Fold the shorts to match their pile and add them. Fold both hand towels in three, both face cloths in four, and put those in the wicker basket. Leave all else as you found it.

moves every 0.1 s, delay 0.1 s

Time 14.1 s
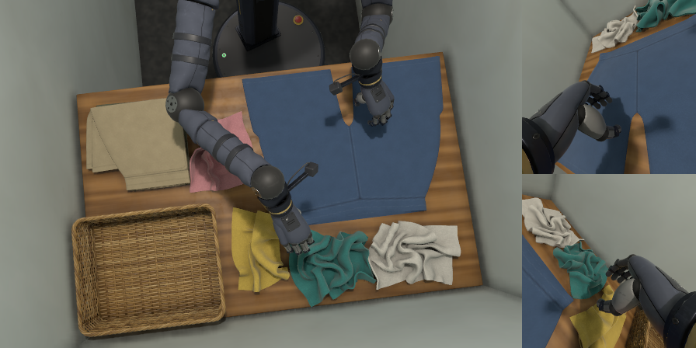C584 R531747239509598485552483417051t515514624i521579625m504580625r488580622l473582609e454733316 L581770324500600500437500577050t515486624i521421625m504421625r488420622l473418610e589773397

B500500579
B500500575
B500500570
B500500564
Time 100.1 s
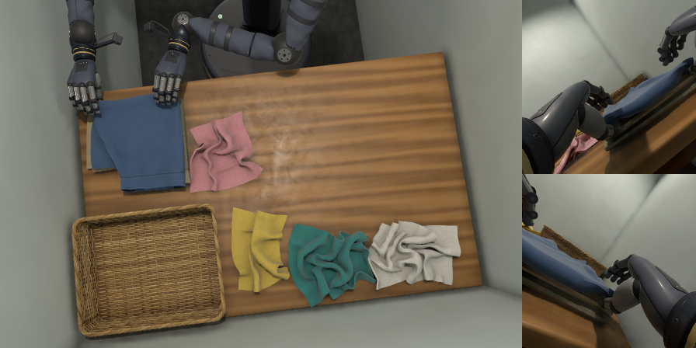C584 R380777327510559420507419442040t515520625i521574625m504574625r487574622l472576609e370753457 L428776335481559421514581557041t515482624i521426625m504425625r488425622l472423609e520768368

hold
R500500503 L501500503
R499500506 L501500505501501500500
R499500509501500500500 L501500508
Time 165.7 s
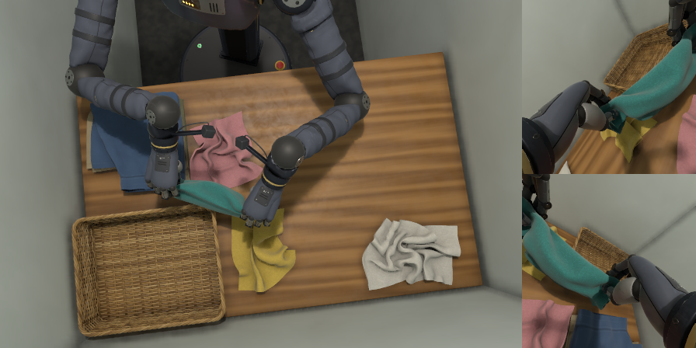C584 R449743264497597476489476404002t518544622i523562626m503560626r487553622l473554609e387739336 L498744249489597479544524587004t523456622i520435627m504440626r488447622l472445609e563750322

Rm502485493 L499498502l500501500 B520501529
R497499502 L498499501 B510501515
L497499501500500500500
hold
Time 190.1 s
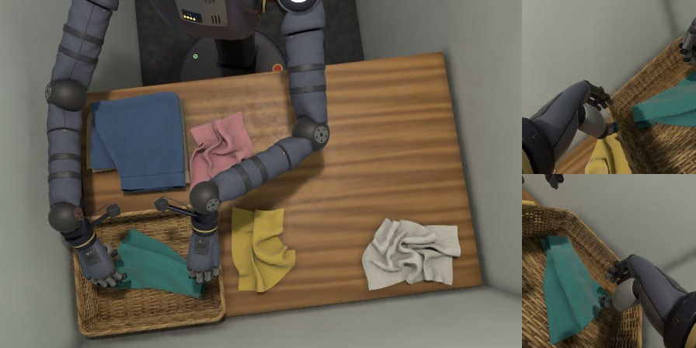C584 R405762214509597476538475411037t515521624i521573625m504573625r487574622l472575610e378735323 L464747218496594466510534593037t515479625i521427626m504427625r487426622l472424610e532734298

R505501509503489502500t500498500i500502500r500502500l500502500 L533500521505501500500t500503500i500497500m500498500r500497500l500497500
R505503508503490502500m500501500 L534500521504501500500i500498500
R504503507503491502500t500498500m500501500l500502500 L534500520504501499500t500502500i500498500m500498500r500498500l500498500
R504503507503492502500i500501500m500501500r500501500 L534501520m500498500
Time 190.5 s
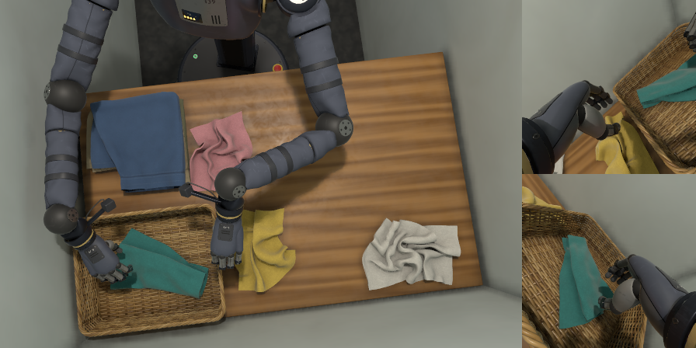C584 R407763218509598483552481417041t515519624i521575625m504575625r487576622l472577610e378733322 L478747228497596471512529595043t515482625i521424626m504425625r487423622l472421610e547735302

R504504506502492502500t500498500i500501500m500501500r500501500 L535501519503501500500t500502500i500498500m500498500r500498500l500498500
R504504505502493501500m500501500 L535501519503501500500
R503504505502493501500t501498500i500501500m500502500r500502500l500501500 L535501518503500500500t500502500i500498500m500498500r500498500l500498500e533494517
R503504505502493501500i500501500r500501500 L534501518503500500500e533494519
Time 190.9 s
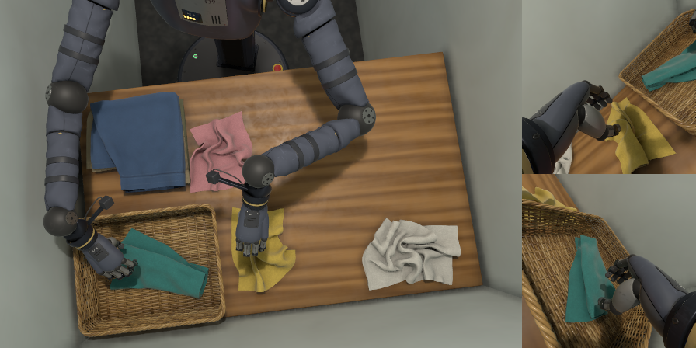C584 R409765220508599487562485423044t514517624i521576625m504576625r487577622l472579610e380732321 L493748236497597475513525596047t515484625i521422626m504422626r487422622l472419610e562736309

R503504505502493502500i500502500r500502500l500502500 L535501518503501499500t500502500i500498500m500498500r500498500l500498500
R504505505502494502500t500499500 L535501518503501499500
R504506505502494501500t500499500m500501500 L535501518t500502500i500498500m500498500r500498500
R503506505502494501500 L535502517502501500500
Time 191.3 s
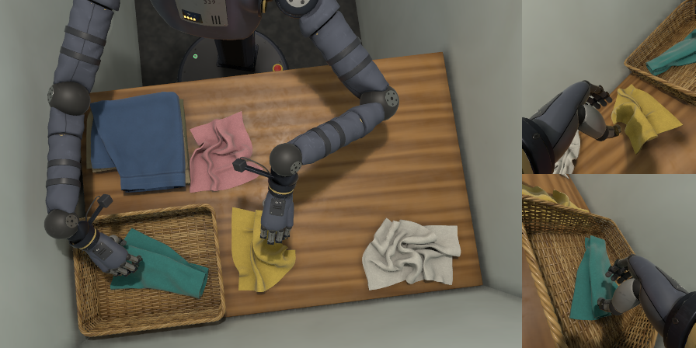C584 R410767223507599491569489429047t515516624i521578625m504578626r487578622l472580610e381731320 L508748244497598479514521597050t515486625i521420626m504420626r487420622l472417610e576733318

R503506504502494501500t500498500i500501500m500501500r500501500l500501499 L535502517503501500500t500502500i500498500r500498500l500499500
R504506504502494501500 L536502517i500499500m500499500
R504505503502495501500i500501500m500501500 L532502515502500500500i500499500l500499500
R502504503501496502500 L525502511
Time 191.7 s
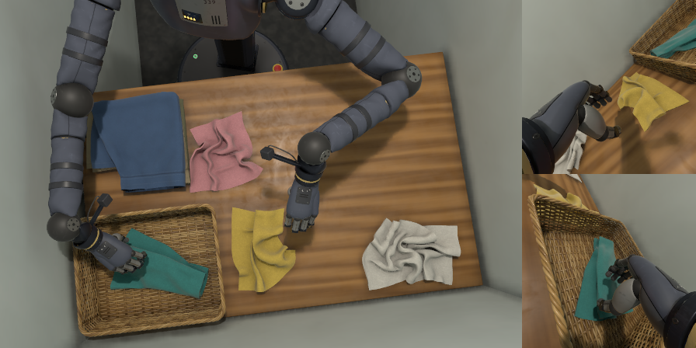C584 R412770225506600495576492435049t515515624i521579625m504579626r487579622l472581609e384730319 L523749252497598481515519597054t515487625i521419626m504419626r487418622l472416610e589729331

R501503501 L515501507
R500502500500499500500
L500500501501500500500
hold
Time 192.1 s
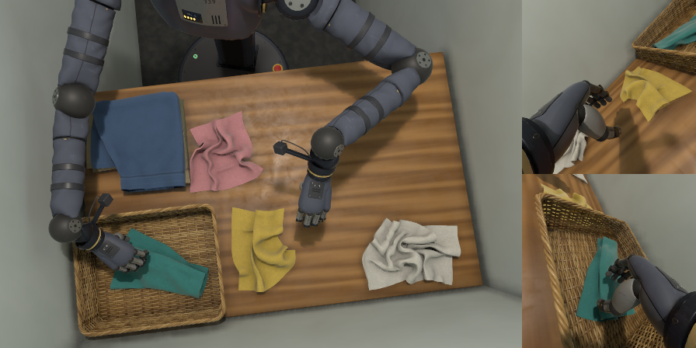C584 R412771225505600495578493437050t515514624i521579625m504579626r487579622l472581609e385730318 L529750254497598482515518597054t515488625i521419626m504419626r487418622l472416610e594725338

hold
R500504503500498501500
R500508505499496502500
R500513508498494503500
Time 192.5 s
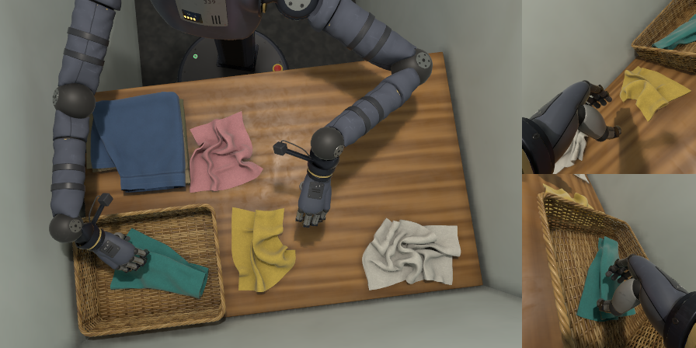C584 R412772226505600495579494439050t515514624i521579625m504579626r487579622l472581609e385730318 L529750254497599483515517597054t515488625i521419626m504419626r487418622l472416610e594725338

R501516509498493503500
R501519509497491504500
R501517508497490504500
R500515506498492503500
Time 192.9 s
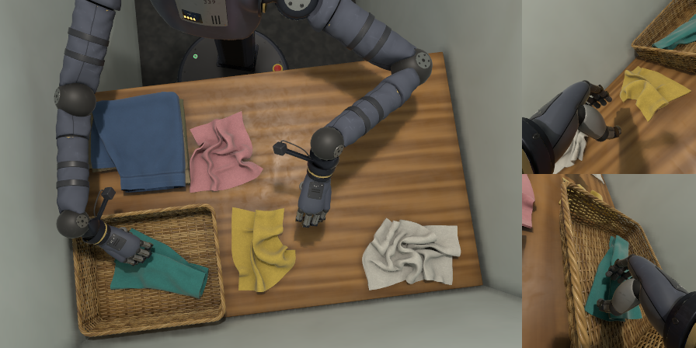C584 R412779229500600491586496449050t515514624i521579625m504579626r487579622l472581609e384735321 L529750254497599483515517597054t515488625i521419626m504419626r487418622l472416610e594725338

R500511502498495502500
R500509501
R500507500
R500507500
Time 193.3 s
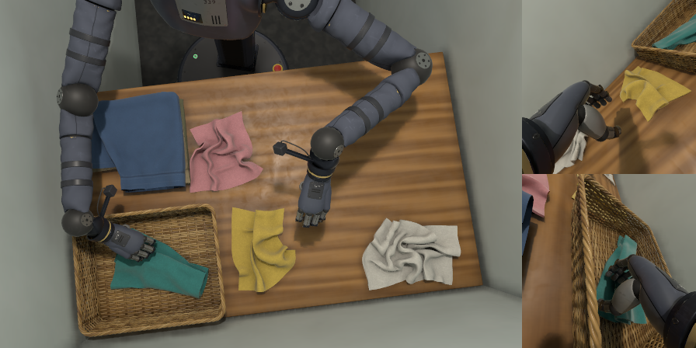C584 R412784230498599489589497455050t515514624i521579625m504579626r487579622l472581609e384737321 L529750254497599483515517597054t515488625i521419626m504419626r487418622l472416610e594725338

R500506500
R500505500
R500504500
hold
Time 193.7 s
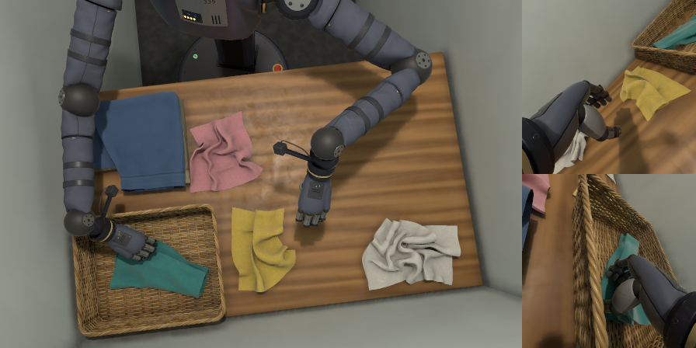C584 R413786230498599489589497455050t515514624i521579625m504579626r487579622l472581609e385738321 L529750254497599483515517597054t515488625i521419626m504419626r487418622l472416610e594725338

Rr501501500
hold
hold
R500502500r500501500
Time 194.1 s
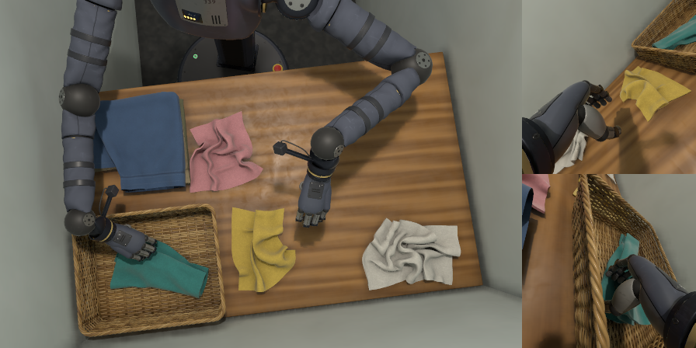C584 R413786230498599489589497454050t515514624i521579625m504579626r488580621l472581609e385738321 L529750254497599483515517597054t515488625i521419626m504419626r487418622l472416610e594725338

hold
R500502500
L500500499
hold
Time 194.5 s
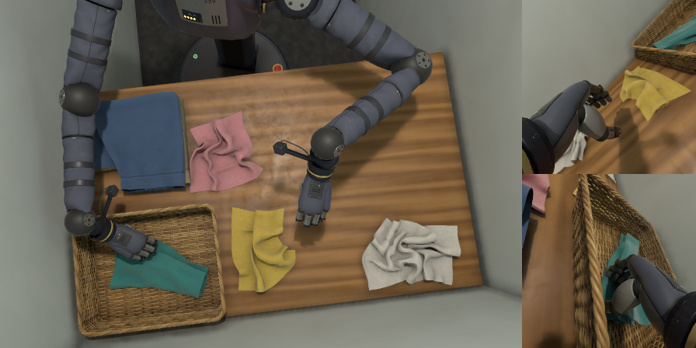C584 R413786230498599489589497454050t515514624i521579625m504579626r488580621l472581609e385738321 L529750254497599483515517597054t515488625i521419626m504419626r487418622l472416610e594725338

hold
Rt500501500r500497500l501497500
Rt501514498i500493499m500496499r500494500l501494500
Rt502531493i499484498m500491498
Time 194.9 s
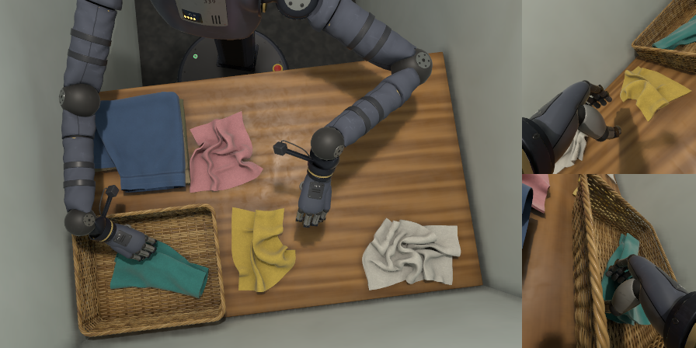C584 R413786230498599489589497454050t515514624i521579625m504579626r488579621l472580609e385738321 L529750254497599483515517597054t515488625i521419626m504419626r487418622l472416610e594725338

R501502500t504545484i499476494m501486496r500495500l500496500
Rt504538484i499478494m501486497r500493500l500495500
R500501500t503521490i500484495m500488498r500491500l500492500
R500501500500499499500t501510497i500488498r500490500l500491500
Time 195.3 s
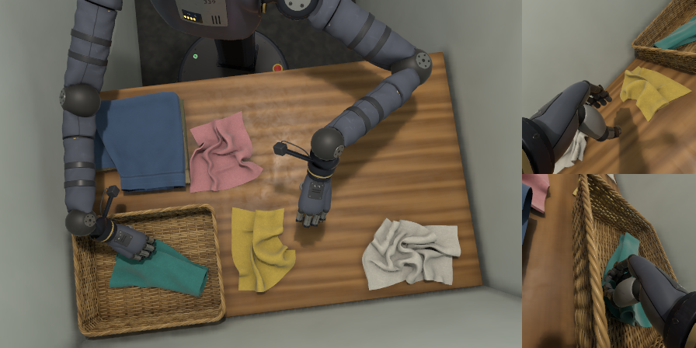C584 R413786230498599489589497455002t517547616i520563622m505566622r488573621l473573609e385738321 L529750254497599483515517597054t515488625i521419626m504419626r487418622l472416610e594725338

Rt500505499i500490498m500495500r500491500l500492500
Rt500502501i500492499r500492500l500494500
R500501500t499500501m500495500r500493500l500495500
R501501499500500499500t499499502i500494499m500496500
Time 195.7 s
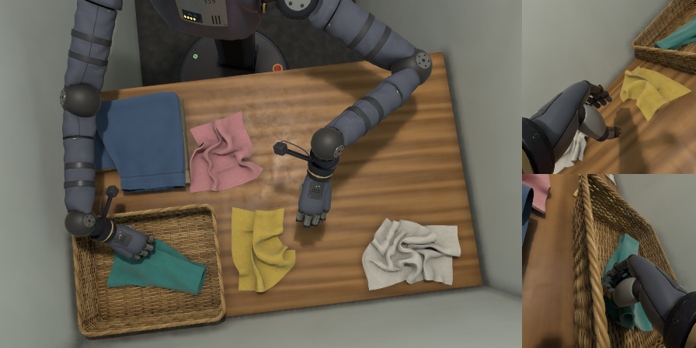C584 R413786230499599489589496455002t517546619i521562624m504564624r488564622l473564609e385738321 L529750254497599483515517597054t515488625i521419626m504419626r487418622l472416610e594725338

Rt499502500i500492498m500495499r500496500l500497500
R500501500500500499500t501512495i500487496m500493497r500496499 L500500500
R500501500t502517492i499485495m500492497l500498500
R500501500499501499500t503527484i499480491m501489495
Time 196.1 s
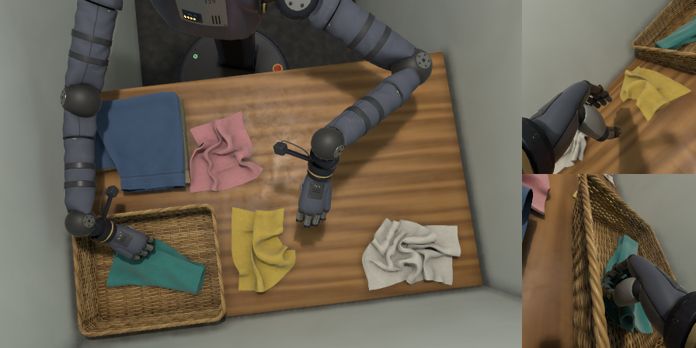C584 R414786229500599488589494456002t517544620i521560625m504562625r488560622l473560609e386738321 L529750254497599483515517597054t515488625i521419626m504419626r487418622l472416610e594725338

Rt503528483i499479490m501488495r500497500
R500501500500500499500t504528483i499478490m501488495r500497500l500498500
Rt503528483
Rm500487495
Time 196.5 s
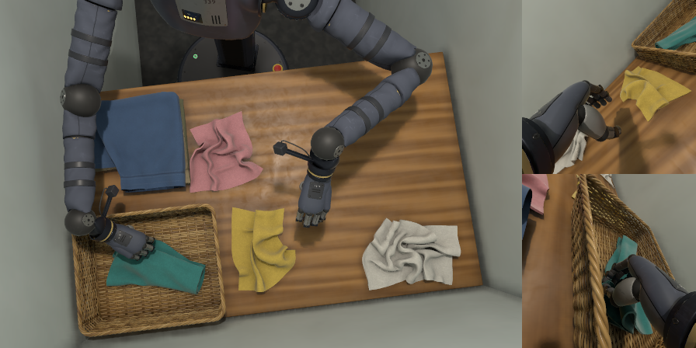C584 R414786229502599487589493456000t518545620i522560625m504561625r487558622l472559609e385739321 L529750254497599483515517597054t515488625i521419626m504419626r487418622l472416610e594725338

Rt504529483i499477490r500497500
Ri500476490l500499500
Rm502487494
Rt501529482m501490496r500496499l500498500
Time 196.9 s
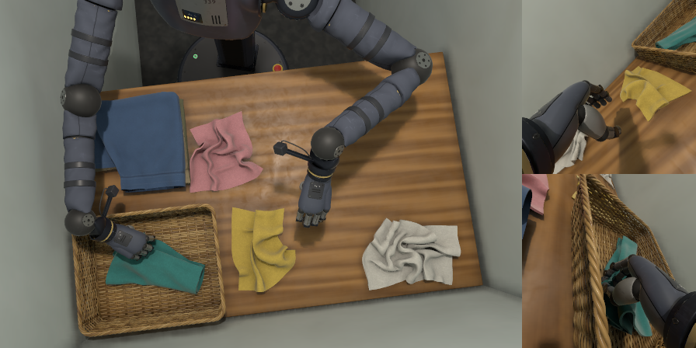C584 R414786229502599487589493456000t520547620i527560625m503556624r487556622l472557609e385739321 L529750254497599483515517597054t515488625i521419626m504419626r487418622l472416610e594725338

Ri493475490l500498500
Rt502529482i494475489
Rt502530481i494474489m502490496r500497500l500498500
Ri496474488m502490495
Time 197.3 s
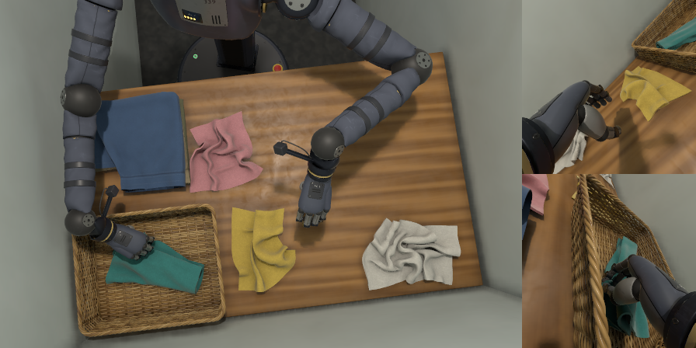C584 R414786229502599487589493456000t518547620i522560626m503555624r487554622l472555609e385739321 L529750254497599483515517597054t515488625i521419626m504419626r487418622l472416610e594725338

Ri498473488
Rt503531481m501489495l500499500
hold
Rt503531480i499472487r500498499
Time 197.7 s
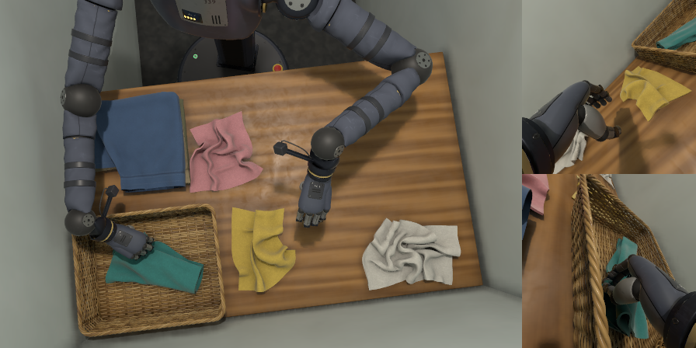C584 R414786229502599487589493456000t518548620i521561626m503555624r487553622l472554609e385739321 L529750254497599483515517597054t515488625i521419626m504419626r487418622l472416610e594725338

Rm501488495l500499500
Ri499471487
R499498500
R499495500501501499500t503531480r500498500
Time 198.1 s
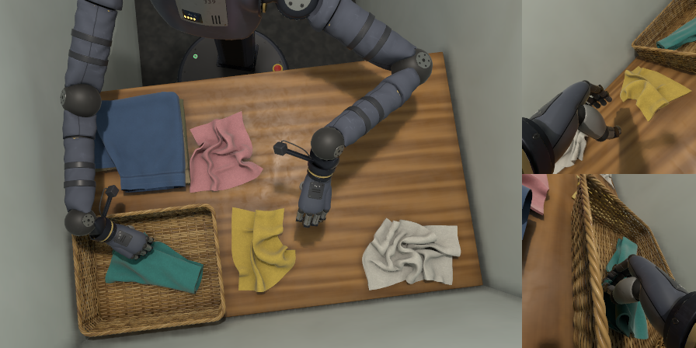C584 R414786229502599487589493456000t518548621i521561626m502554625r487552622l472553609e385739321 L529750254497599483515517597054t515488625i521419626m504419626r487418622l472416610e594725338

R500490499501502498500l500499500
R500486499501502497500t503532479
R500483499501502496500i498470486m502488494r501498500
R500483499501502496500
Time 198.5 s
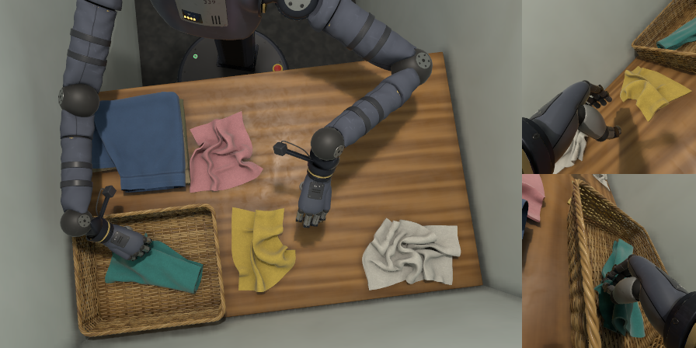C584 R414782229505599489588491453000t518548621i521561626m502554625r487551622l472552609e385738321 L529750254497599483515517597054t515488625i521419626m504419626r487418622l472416610e594725338

R500484499501502497500
R500485500501502497500
R500485500501502497500m503490495
R500485499501502497500
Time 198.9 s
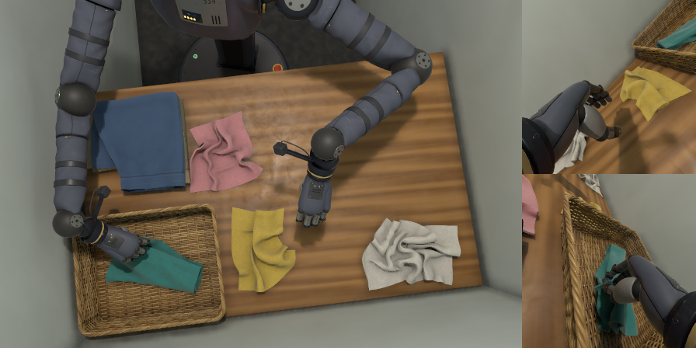C584 R414775229509599490586487451000t519548621i522561627m502552624r488550622l472552609e383736321 L529750254497599483515517597054t515488625i521419626m504419626r487418622l472416610e594725338

R500484499500501497500
R500485500501501497500e496493500
R500488500501502498500e495494500
R500492500501501498500
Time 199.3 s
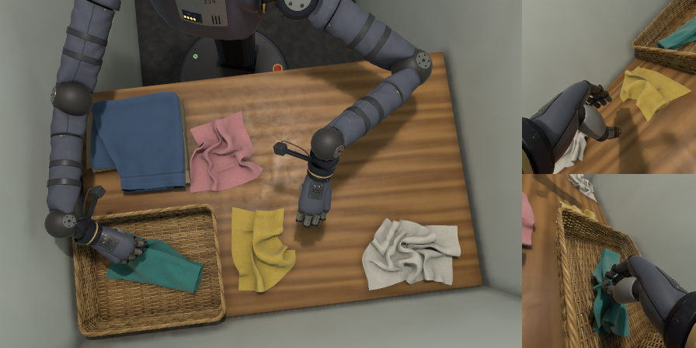C584 R414769229513599491584484449000t519548621i523561627m503553624r488550622l472552609e382733321 L529750254497599483515517597054t515488625i521419626m504419626r487418622l472416610e594725338

R499496500
R500498500
hold
hold
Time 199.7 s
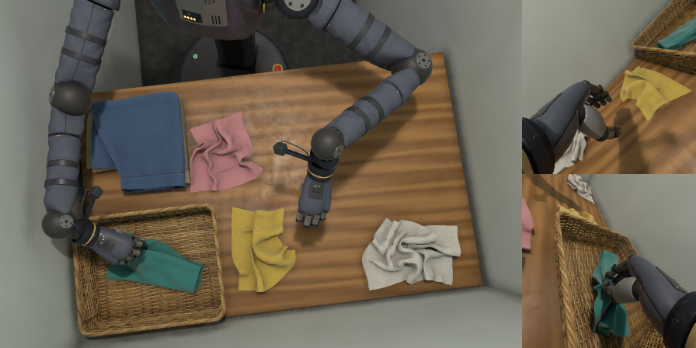C584 R414767229515599491584483448000t519548621i523561627m503553624r488550622l472552609e382732320 L529750254497599483515517597054t515488625i521419626m504419626r487418622l472416610e594725338

hold
hold
hold
R502493498499502499500
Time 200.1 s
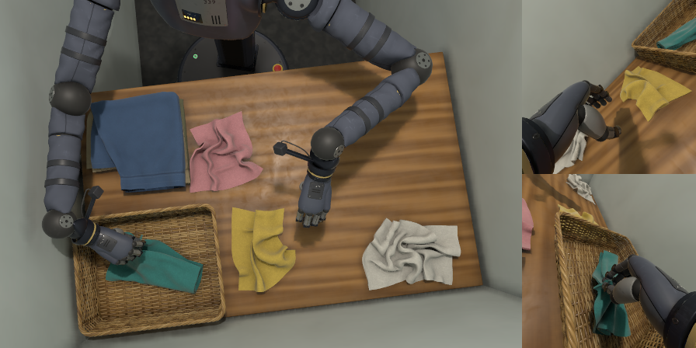C584 R414767229515599491584483448000t519548621i523561627m503553624r488550622l472552609e382732320 L529750254497599483515517597054t515488625i521419626m504419626r487418622l472416610e594725338

R504486496499503499500
R507477494499503499500
R510471493499504498500
R511468493498504498500
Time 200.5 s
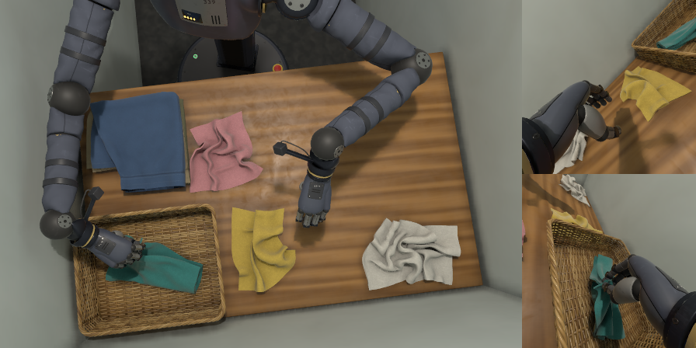C584 R417760227516598489582481445000t519548621i523561627m503553624r488550622l472552609e382731320 L529750254497599483515517597054t515488625i521419626m504419626r487418622l472416610e594725338

R511468493498504498500
R510468494498504498500
R510467494498505498500
R510468495499505498500
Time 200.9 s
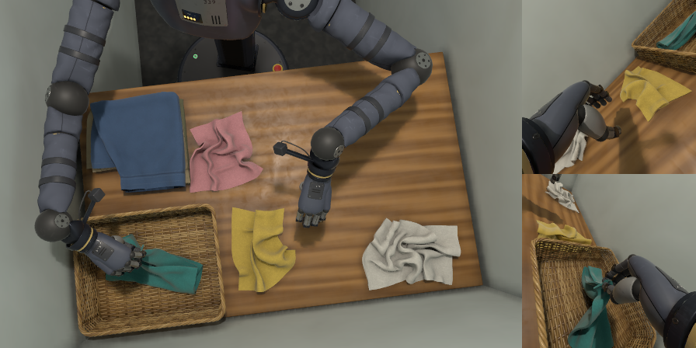C584 R421746224518597486577477441000t519548621i523561627m503553625r488550622l472552609e383726318 L529750254497599483515517597054t515488625i521419626m504419626r487418622l472416610e594725338

R510467496499504498500
R510467498498504498500
R510467499498504497500
R509467499497504497500
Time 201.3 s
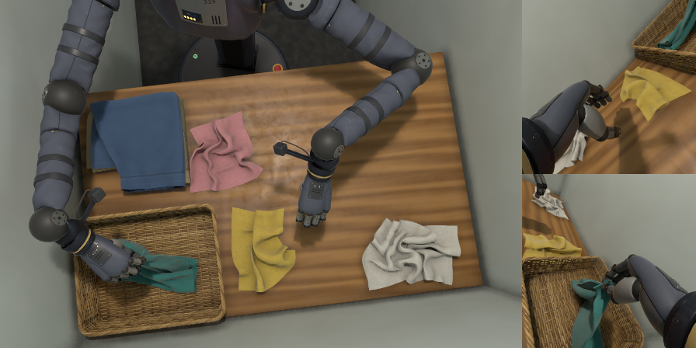C584 R426732222520596482573473437000t519548621i523561627m503553625r488550622l472552609e385720316 L529750254497599483515517597054t515488625i521419626m504419626r487418622l472416610e594725338

R509467500497504497500e497488500
R509468501496504497500
R510468501496504496500l500499500
R510467501497504496500
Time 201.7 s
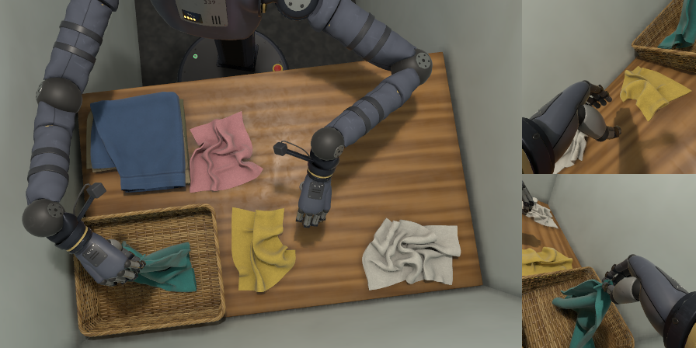C584 R430718222523594476567467434000t519548621i523561627m503553625r488550622l472552609e384715316 L529750254497599483515517597054t515488625i521419626m504419626r487418622l472416610e594725338

R510467501497504497500
R510468502496504497500
R510467503496504497500
R509467503497504497500
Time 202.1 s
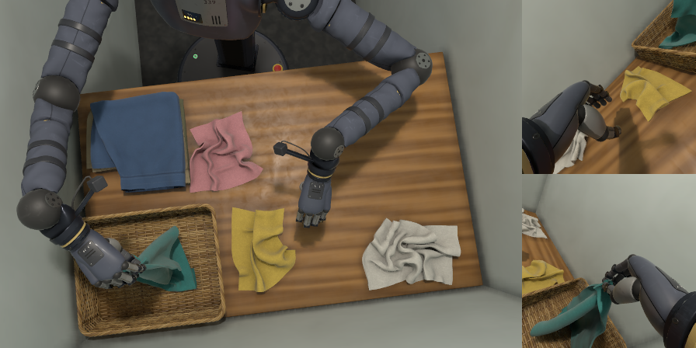C584 R434704222526592470562460432000t519548621i523561627m503553625r488550622l472551609e385711315 L529750254497599483515517597054t515488625i521419626m504419626r487418622l472416610e594725338

R509466503497504496500
R508467503496504497500
R508467503496504497500
R507467504496503497500
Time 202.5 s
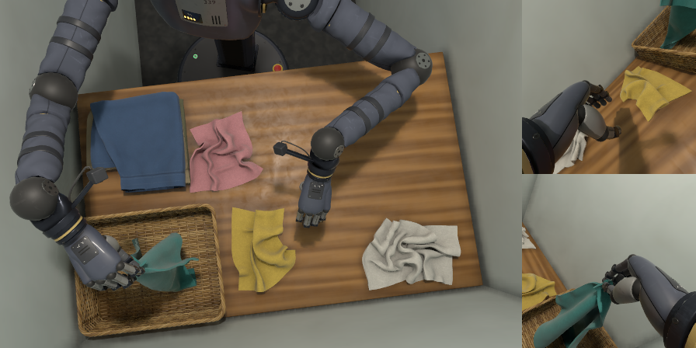C584 R438689223528589464556454431000t519548621i523561627m503553625r488550622l472551609e386706315 L529750254497599483515517597054t515488625i521419626m504419626r487418622l472416610e594725338

R507467505495503496500
R506467506495503496500
R505467507495503496500
R505467507495502497500e499487503
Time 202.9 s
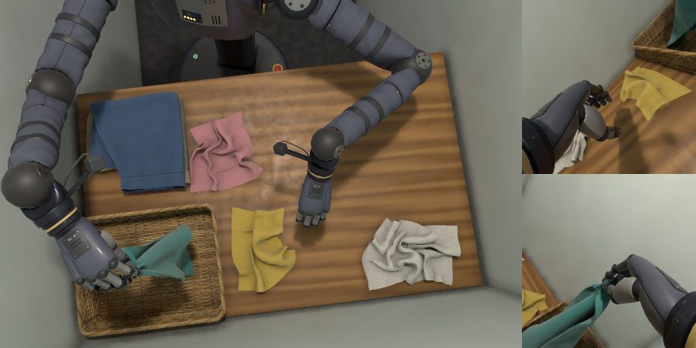C584 R441675225531585457550447432000t519548621i523561627m503553625r488550622l472551609e387700315 L529750254497599483515517597054t515488625i521419626m504419626r487418622l472416610e594725338

R505467507495502497500e499485503
R504467507495503496500
R504467508495503496500
R504467509495502497500
